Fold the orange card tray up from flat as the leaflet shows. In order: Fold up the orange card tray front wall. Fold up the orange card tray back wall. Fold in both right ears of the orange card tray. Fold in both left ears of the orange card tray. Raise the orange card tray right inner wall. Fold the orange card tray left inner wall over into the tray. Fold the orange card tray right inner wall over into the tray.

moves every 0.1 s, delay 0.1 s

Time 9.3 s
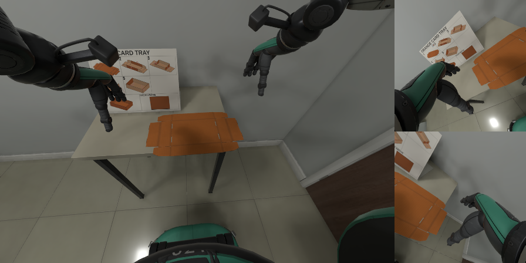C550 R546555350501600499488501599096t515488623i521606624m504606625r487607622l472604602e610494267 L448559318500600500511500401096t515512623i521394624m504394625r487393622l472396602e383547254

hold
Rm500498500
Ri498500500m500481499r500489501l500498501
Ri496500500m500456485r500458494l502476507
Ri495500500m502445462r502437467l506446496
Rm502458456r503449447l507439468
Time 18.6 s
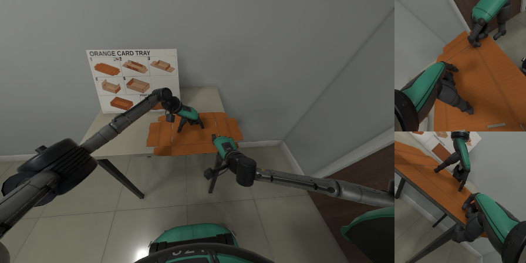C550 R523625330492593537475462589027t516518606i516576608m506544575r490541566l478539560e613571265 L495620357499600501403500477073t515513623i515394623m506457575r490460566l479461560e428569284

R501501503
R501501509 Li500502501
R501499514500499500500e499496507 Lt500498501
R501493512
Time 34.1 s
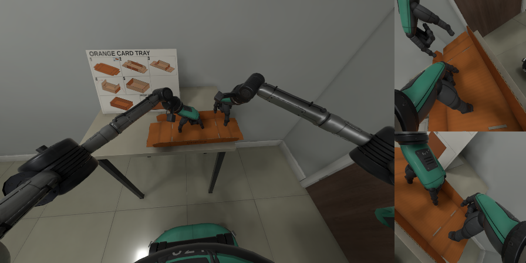C550 R529604360498600493460505592053t517501625i515595626m506544575r490541566l478539560e604558286 L496620357500600501403500477067t516508623i515396624m506457575r490460566l479461560e428569284

R521501476501506507500i500499499
R521504476501506507500t499500500i500500499
R517513481501504505500 Lt500499500
R511524488501503503500
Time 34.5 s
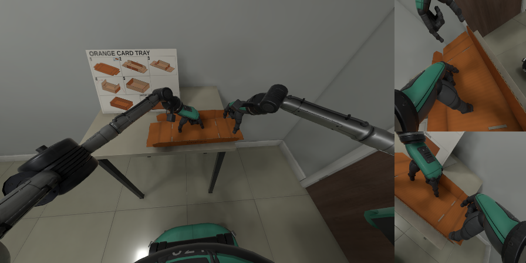C550 R538603349487599498469498595053t515500625i515593626m506544575r490541566l478539560e617553272 L496620357500600501403500477067t516509623i515396624m506457575r490460566l479461560e428569284

R506531494500502502500
R504532497500501502500
R502522499
R501509500
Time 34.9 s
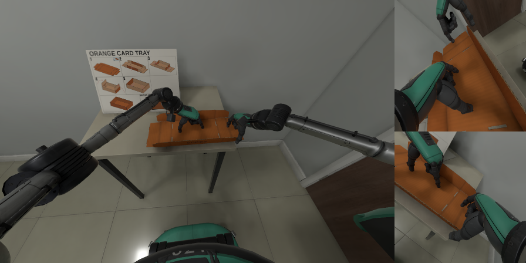C550 R542615345483599499472496596053t515500625i515593625m506544575r490541566l478539560e620554267 L496620357500600501403500477067t516508623i515396624m506457575r490460566l479461560e428569284

hold
hold
hold
hold
R500501520 L497510499
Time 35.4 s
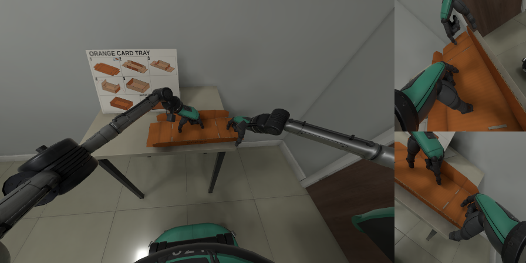C550 R542617345483598499472496596053t515500625i515593625m506544575r490541566l478539560e620554266 L496620357500600501403500477067t516508623i515396624m506457575r490460566l479461560e428569284

R498501537 L497509499
R487500540 L497508500
R475500533 Lt500502501i502512503
R466500520e475512525 Lt499504501
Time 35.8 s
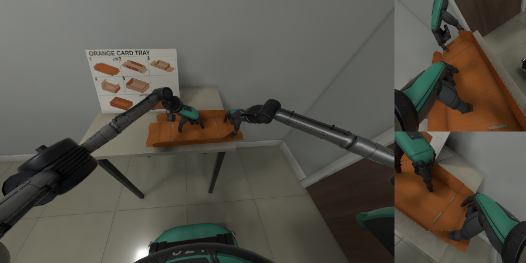C550 R538617358482598499472496596053t515500625i515593625m506544575r490541566l478539560e614559273 L496620357499600500403499477066t516508623i516397624m506457575r490460566l479461560e428569283

R462500508 Lt499504500
R463501497
R471501490
R498498494500498500500
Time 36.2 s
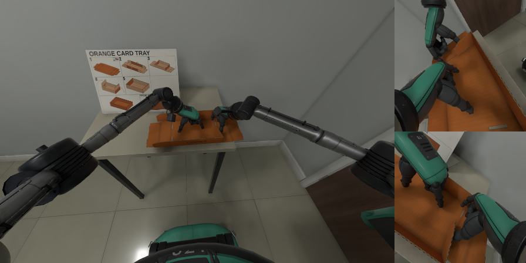C550 R523617360483598499472496596053t514500625i515593625m506544575r490541566l478539560e604564282 L496620357499600500403499477070t515512623i516397625m506457575r490460566l479461560e428569284

R526495501500497500500t501500499
R540494505500496500500 Li500513503
R541494506500495500500
R538492512498494499500t500500501
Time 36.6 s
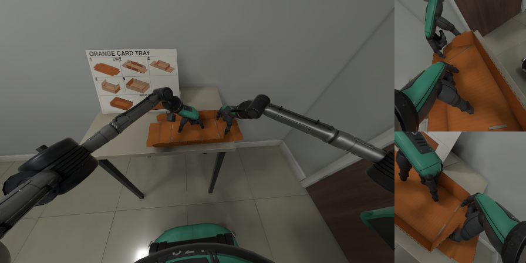C550 R533615360483599498467496594053t515501624i515593625m506544575r490541566l478539560e609561279 L496620357499600500403499477071t515512623i516397624m506457575r490460566l479461560e428569284

R534490520497492498500t500500501
R531489526496491498500
R527490528496491498500
R515494533498493498500
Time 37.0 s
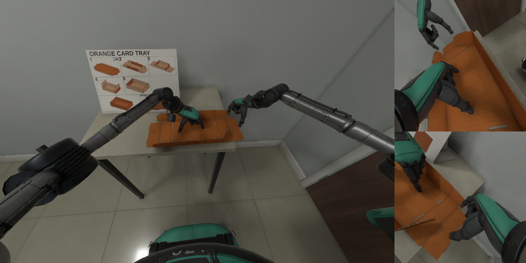C550 R548611368486599492456501590053t515500625i515593625m506544575r490541566l478539560e611557279 L496620357499600500403499477071t515512623i515397624m506457575r490460566l479461560e428569284

R501501536499496499500e475501526
R487514524
R480523506
R489519482501499499500
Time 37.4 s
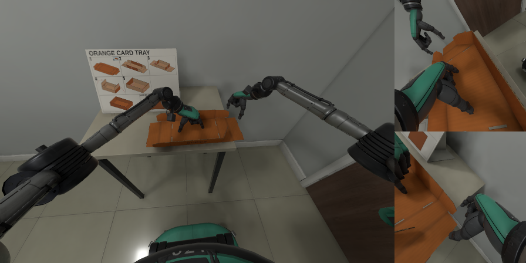C550 R547613379487599489451504587053t515500625i515593625m506544575r490541566l478539560e602557288 L496620357499600500403499477071t515512623i515397624m506457575r490460566l479461560e428569283

R501507464501497499500
R498501457500499500500
R486501461499504500500
R472503472499510501500
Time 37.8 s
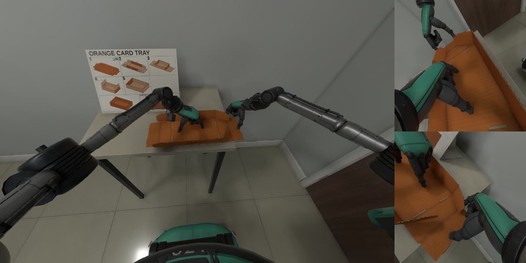C550 R544616365488599490450503587053t515500625i515594625m506544575r490541566l478539560e608558281 L496620357499600500403499477071t515512623i515397624m506457575r490460566l479461560e428569284

R464502484499515501500t500498499i500502500
R464502495499518501500
R468502503499519501500t500498500i500502500
R471503504499519501500
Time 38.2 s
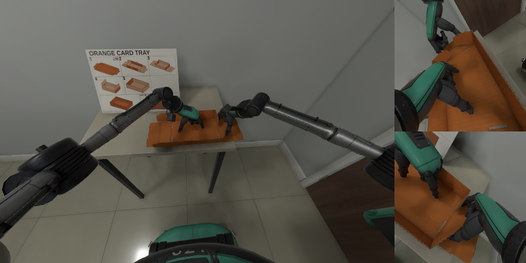C550 R531616359485599493472503596055t515499624i515595625m506544575r490541566l478539560e608560280 L496620357499600500403499477071t515512623i515397624m506457575r490460566l479461560e428569284

R474504502500517501500
R478506498501511504500e488509505
R482509495502504506500i501501500
R490512496501501505500
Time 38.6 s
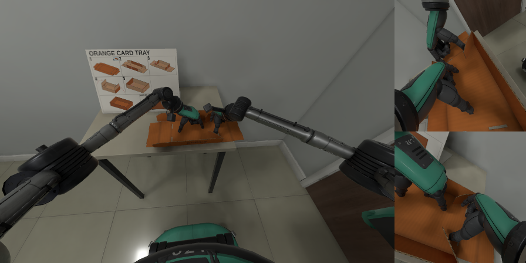C550 R520618359479598497492501600056t515498625i515596625m506544575r490541566l478539560e601566284 L496620357499600500403499477071t515512623i515397624m506457575r490460566l479461560e428569284

R496513498500500502500
R499511500
hold
Rt502502500 Li501512503
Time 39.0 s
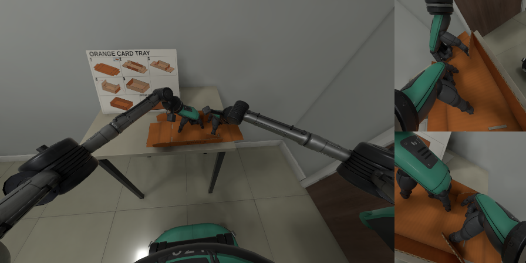C549 R518620359476597497492501600058t514497624i515596625m506544575r490541566l478539560e600567284 L496620357499600500403499477071t515512623i515397624m506457575r490460566l479461560e428569284

Ri500500501
L496508500
Rt503503501 L496494500i502512503e496492504
Ri500501500 L496473499498499503500t500499500i502514503
Rt502506501i500498500m500500499l501500499 L493465498499494501500t500494501i500506500
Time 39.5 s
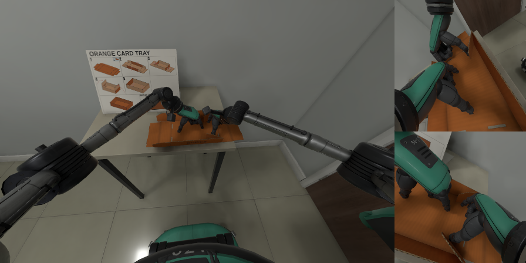C550 R518620358476597498492500600058t514497624i515596626m506544575r490541566l478539560e600567284 L495619357498600500403498477068t515512623i515403626m506457575r490460566l479461560e427568284

Rt501512502i500494501m500500497r500500498l501500497 L487472495499488500500t500491501i499499498
Rt502518501i501487501r500500497 L484483492498484498500t500492501
Rt502520501i501485501m500500497r500500497l501500497 L483491491499482497500t499493500
Rt502521501i501483501m500500497r500500497l501500497 L483495491499482498500t500489501i500508500m501500499r500499499
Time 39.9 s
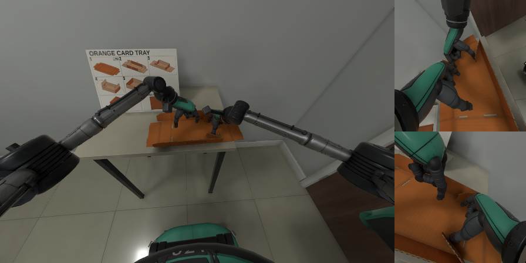C550 R518620358476597498492500600057t514497624i515595626m506544572r490541564l479539558e600567284 L491606354499600498408498462057t515504624i515408626m506457575r490460566l479461560e418565282

Rt501516501i500487501m500500497r500500497 L483494492499483498500t500497500i500499500
Rt501509501i500494500m500500497r500500497l500500498 L484495492499483497500
Rt500504501i500499500m500500497r500500497l500500498 L484496492499483497500
Rt500501500i500502499m500500497l500500498 L483497492498483497500t500502500r500500501
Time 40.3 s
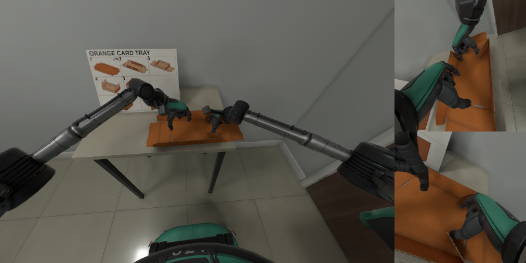C550 R518619358476597498492500600047t515504625i516588627m506544569r490540560l479539555e600567284 L484604350503600498421501439050t515498625i515408625m507457574r490459565l479461560e408567274

Rt500499500i499504500m500500497r500501498l500501499 L483498492498483497500
Rm500500499r500502500 L483499491499483498500
Rt500498500i499505499m500500502r500501501l500501501 L484500491499482498500e483498484
Rt500497500m500500503r500500503l500500502 L484501492499482498500
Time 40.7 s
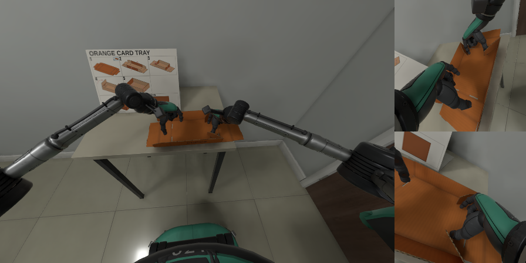C550 R518619358476597498492500600047t515504625i515588627m506544565r490541558l479540553e600567284 L476602345508600498440503420053t515500624i515407625m507457574r490460566l479461560e400568267

Ri500505499m500500504r500499503l500500503 L483502492499483497500
Rt500497500m500500503r500499503 L483501491499483497500
Ri500504500m500500503r500500502l501499502 L483501491499483498500
Rr500500502l501499502 L484505491498483498500
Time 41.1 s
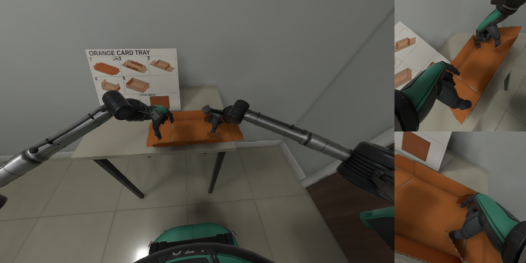C550 R518619358476597497492501600050t515503625i515591626m506544570r490541562l478540556e600567284 L469602341513599500463505407053t515500625i515407625m507457574r490459566l479461560e394567259

Rt500497499m500500502 L484510491498483497500
Rt500498500i500501500l500500501 L486524492499485498500
Rt500499500i500500499m500500499 L488539494500488499500
Rt500498500r500500499l500500499 L493533497499493499500
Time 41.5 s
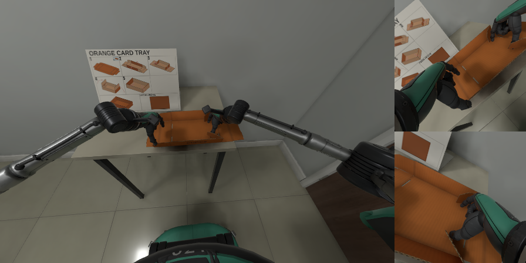C550 R518619358476597497492501600050t515503625i515593626m506544572r490541564l479539558e600567284 L463607337517599502488504401053t515500625i515406625m507457574r490459566l479461560e390569252

Ri500501500 L497515499499497500500
Rt500497500 L500503501
Rm500500501
Rr500500501l500500501
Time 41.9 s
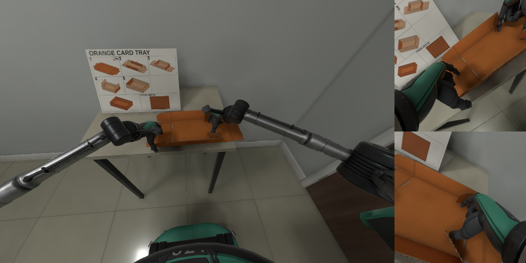C550 R518619358476597497492501600050t515503625i515592626m506544571r490540563l479539557e600567284 L461616335517598502494503400053t515500625i515406625m507457574r490459566l479461560e391572249

hold
Rt500499500i500500499
Rt499500500i500499500m500500499r499500499l500500499 L500501502
hold
Rt500499500i499500500m500500498
